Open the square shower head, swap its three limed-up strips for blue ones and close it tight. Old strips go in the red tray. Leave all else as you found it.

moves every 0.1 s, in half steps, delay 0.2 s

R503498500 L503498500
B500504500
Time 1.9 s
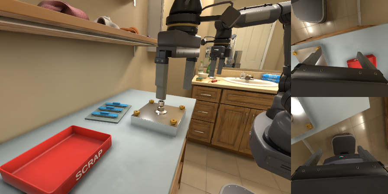C518 R590523413500600500568500574110e667450416 L522522326501600500432500426110e599452315

B499515500
B499530500
B498543500
B498552500
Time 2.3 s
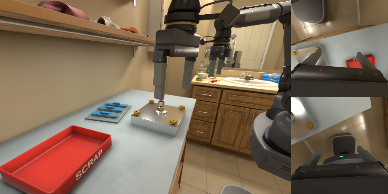C518 R585523407500600500568500574110e663450411 L517522320501600500432500426110e595452310

B498559499
B498559499
B498556500
B498550500
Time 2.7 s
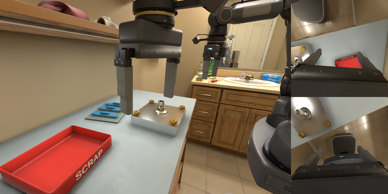C518 R570523390500600500568500573110e647450393 L502522303501600500432500426110e579452292

B498540500
B499525500
B500511500
hold
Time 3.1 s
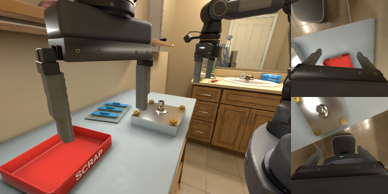C518 R559523376500600500568500573110e636450380 L491522289501600500432501426110e568452278

hold
hold
hold
hold
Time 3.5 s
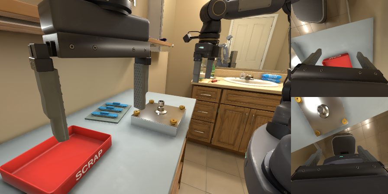C518 R559523377500600500568500573110e636450380 L491522290501600500432500427110e567452278

hold
hold
R485512516500526500500 L517510527500536500500
R463526534500556500460 L533522552500572500500
R447538546500578500460 L541530569500594500500
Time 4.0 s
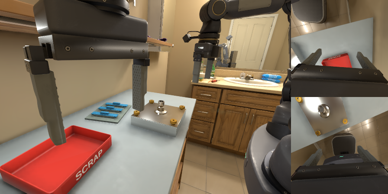C518 R558523377500600500570500572110e634451379 L491522290501600500430500429110e568452278

R440544554500590500460 L546532576501602502500
R435548557501598502500 L549534581501608502500
R435546557501598502460 L549534578500608500460
R435546557501596502460 L549534578500608500460
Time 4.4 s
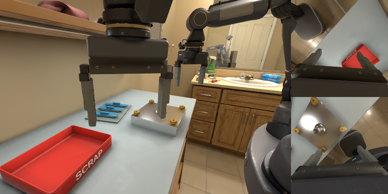C518 R546532388501600500598499519097e619457377 L500529305500600500400500493110e571452277

R433548561501598502460 L549536581500610500460
R435546560501598502464 L546534580500608500500
R437546556500596503500 L548532579502606499460
R437546556500596503500 L548534579502608499460
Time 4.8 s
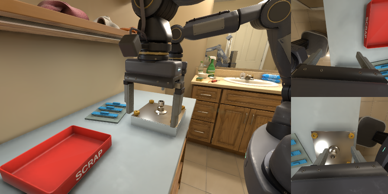C518 R529544402501600500580499440056e602470378 L511538325500600499434501575084e568452279

R440542554501590502500 L547534577500608500464
R450536544501574502500 L548534579501610502500
R465526530501554502500 L547534577501606502500
R483510517501530502500 L548532576500604500500
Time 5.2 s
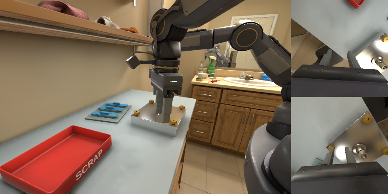C518 R517553412500600500533500406034e589488384 L519545340500600499500501600035e561453284

R496502505 L547532575500604500500
L540528565502590499500
L533522552502572499500
L518510529501540502500
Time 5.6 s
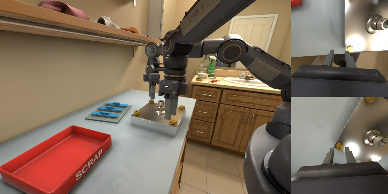C518 R513555415500600500514500401034e586492386 L529553356500600499571501571034e551457293

L506502508
hold
hold
hold
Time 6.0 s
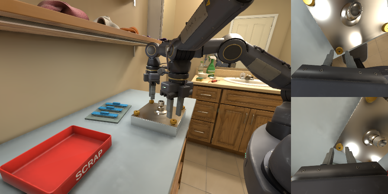C518 R513555415500600500515500401034e587492385 L532555362499600500586501550034e549458295

L503498500
R504498502
L506496501
R506496501
hold
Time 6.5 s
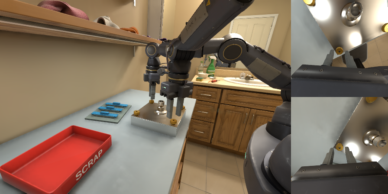C518 R514555415500600500515500401034e587492386 L532555362499600500586501551034e549458295

hold
hold
R502514499498502501500 L500516497499490498500
R500526497 L501534494499480498500
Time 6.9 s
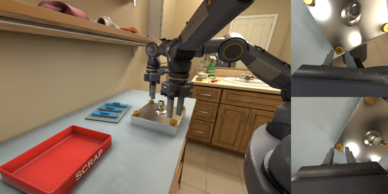C518 R514555415500600500515500401034e587492386 L532555362499600500586501551034e549458295

R502528499 L502534496500484500500
R503522500 L503522498501494502479
R503514500500500500500 L503510500
R503508500
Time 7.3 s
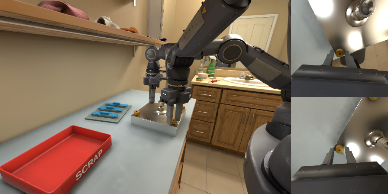C518 R513560415500600500514500401034e586493385 L532561361500600500581500559034e547459297

R503504500
L502498499500500500500
hold
R502498499500500500479
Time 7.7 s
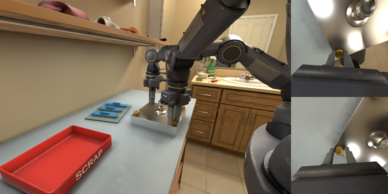C518 R514562415500600500514500401034e586494385 L532562361500600500581500559024e547459297

hold
hold
hold
hold
hold
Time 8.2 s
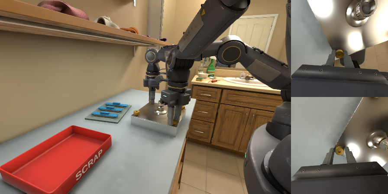C518 R513562415500600500514500401030e586494385 L532562361500600500581500559024e547459297

hold
hold
R503498500500450500500 L502498499500450500500
R503498500501400502500 L502498499500400500500
R503498500501384502500 L502498499500384500500
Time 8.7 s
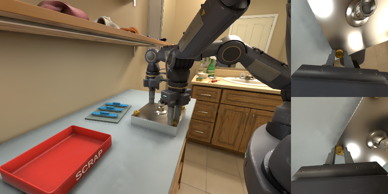C518 R513562415500600499519499402024e586494386 L532562361500600500578500563024e547459298

R503498500500380500500 L502498499500378500500
R503498500500380500500 L502498499500378500500
R503498500500382500500 L502498499500380500500
R503498500498382501500 L502498499500380500500
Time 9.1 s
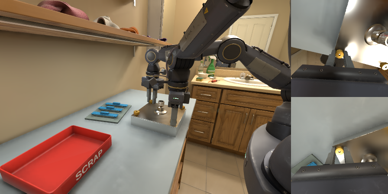C518 R513562415500600500587500451024e587493389 L532562361500600500502500600024e550457300

R503498500498382501500 L502498499500380500500
R501498502501380502500 L502498499502380499500
R501498502501378502500 L502498499502378499500
R501498502500380503500e500502507 L502498499500380500500
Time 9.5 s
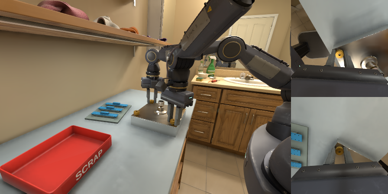C518 R514562415500600500588500548024e588493391 L532562361500600500417500555024e554456302

R501498502498380501500 L502498499500378500500
R500498500501380502500 L502498499499378498500
R500498500501380502500 L502498499499378498500
R500498500500378503500 L502498499500378500500
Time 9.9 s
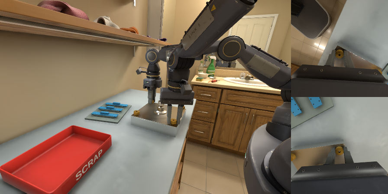C518 R514562415501600500529500596024e588493393 L532562361500600500402500481024e557454305

R502498499498380501500 L502498499500382500500
R502498499500380500500 L502498499500380500500
R502498499500382500500 L502498499500382500500
R502498499498382501500 L502498499500382500500
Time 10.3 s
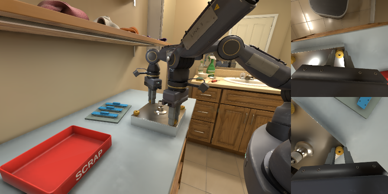C518 R514562415500600500443500582024e589493396 L532562361500600500455500411024e561453308

R502498499498380501500 L502498499502380499500
R502498499500380500500 L502498499502380499500
R502498499501380502500 L502498499500380500500
R502498499498380501500 L502498499500382500500
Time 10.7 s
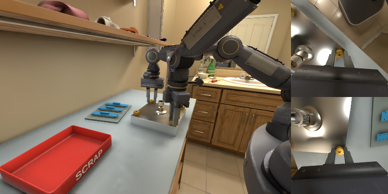C518 R513562415500600500400500507024e590494399 L532562361500600500541500409024e565452311

R502498499498386501510 L502498499500386500510
R503498498501432502500 L502498499500432500500
R504498499501476502500 L502498499500476500500
hold
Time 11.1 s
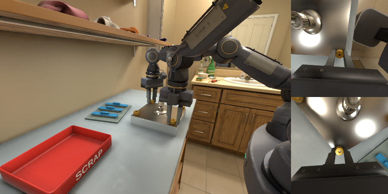C518 R513562415500600500427500431024e590494401 L532562361500600500595500469024e569451315

hold
hold
R502498499500508500500 L503498500500508500500
R502498499500550500500 L503498500500550500500
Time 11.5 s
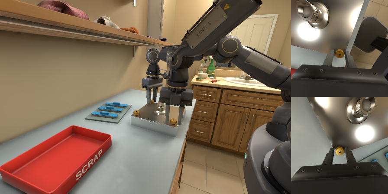C518 R514562415500600500431500428034e591494401 L532562361500600500596500473034e569451315

R502500499500594500500 L503498500500594500500
R503500500500616500500 L502498499500616500500
R503498500500620500500 L502498499501620502500
R502498499500620500500 L503498500501620502500
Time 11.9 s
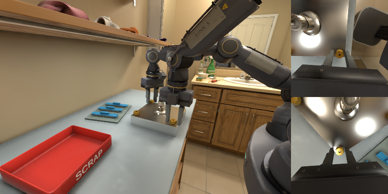C518 R513562415500600500405500467034e590494400 L532562361501600500574499432034e566452312

R502498499500620500500 L503498500500620500500
R503500500500620500500 L502498499500620500500
R504498499500620500500 L502500499500620500500
R503498498500618500500 L504500499498618501500
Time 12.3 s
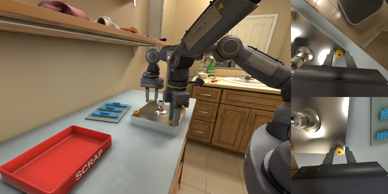C518 R513562415500600500416500554034e589493397 L532562361501600500493500400034e561453308

R502498499500618500500 L503498500501618502500
R503500500500622500500 L503498500501622502500
R504498499500620500500 L502498499500620500500
R504498499500622500500 L503498500500620500500
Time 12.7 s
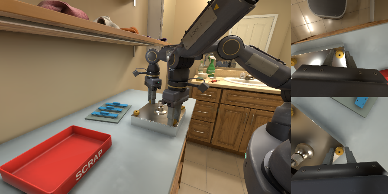C518 R513562415500600500488500599034e589493395 L532562361500600500418500443034e558454305

R502498499500620500500 L503498500500618500500
R503500500500620500500e493504483 L502500499498620501500
R503498500500620500500 L502500499501622502500
R502498499500618500500 L503498500501620502500
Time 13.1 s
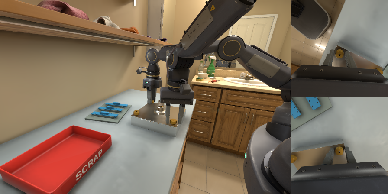C518 R513562415500600500571500570034e588493391 L532562361501600500404501529034e554456303

R503498500498622501500 L503498500500620500500
R503498500500618500500 L503498500500618500500
R503498500500620500500 L503498500500620500500
R503498498500620500500 L502498499501620502500
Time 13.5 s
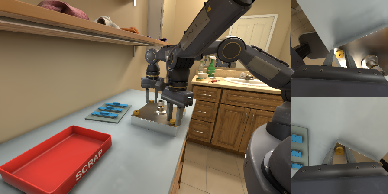C518 R513562415500600500599500489034e587493389 L532562361501600500462500592034e551457300

R503498500500618500485 L503500500501618502485
R503500500500622500500 L504500499500622500500
R503500500500612500500 L503500500500612500500
R503498500500572500500 L502498499500572500500
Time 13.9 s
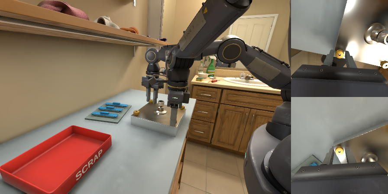C518 R513562415500600499554499416034e586494387 L532562361500600500549500587034e547459298

hold
R503498500
hold
hold
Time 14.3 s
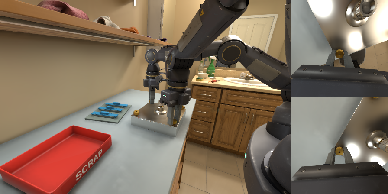C518 R513562415500600499514499401025e586494386 L532562361501600500581500559025e546460297

hold
R503498500501450502500 L503498500500450500500
R503496500501402502500 L503498500500400500500
R503496500500382500500 L502498499500382500500
R503498500500382500500e500504507 L502498499500382500500
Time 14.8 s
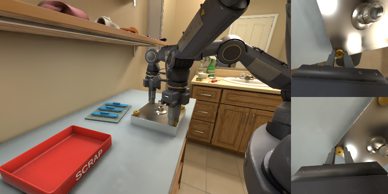C518 R513562415500600500548500412025e586493387 L532562361500600500554500584025e547459298

R503498500500380500500 L502498499500380500500
R503498500500382500500 L502498499500382500500
R503496500498378501500 L502498499500378500500
R503496500498380501500 L502498499500380500500
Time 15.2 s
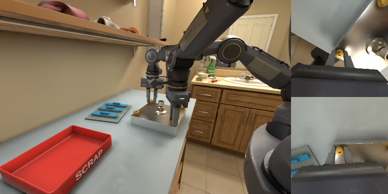C518 R513562415500600500598500482024e587493389 L532562361500600500469500595025e551457300

R503496500501380502500 L502498499499380498500
R503496500501380502500 L502498499499380498500
R503496500500382500500 L502498499500382500500
R503498500500382500500 L503498498500382500500
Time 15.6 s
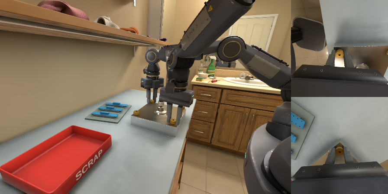C518 R513562415500600500575500566024e588492392 L532562361500600500406500534025e554455302

R503498500498380501500 L503498498499380498500
R503496500498380501500 L503498498499380498500
R503496500500382500500 L503498498499382498500
R503496500501382502500 L503498498499382498500
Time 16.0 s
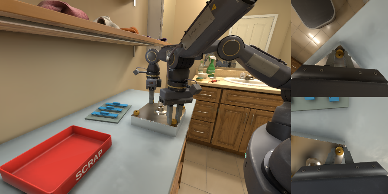C518 R513562415500600499495501600025e589493395 L532562361500600500414500448025e557454305

R503498500500380503500 L503498498500382500500
R503498500500380500500 L503498498500380500500
R503498500500382500500 L503498498499382498500
R503498500500380500500 L503498498499380498500
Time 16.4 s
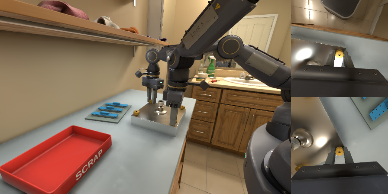C518 R513562415500600500419500559025e589493398 L532562361500600500486500401025e561453308

R503498500501382502500 L504498499500380500500
R503496500501382502500 L504498499500382500500
R503496500498378501500 L503498500500380500500
R503496500498386501510 L502498499500386500510
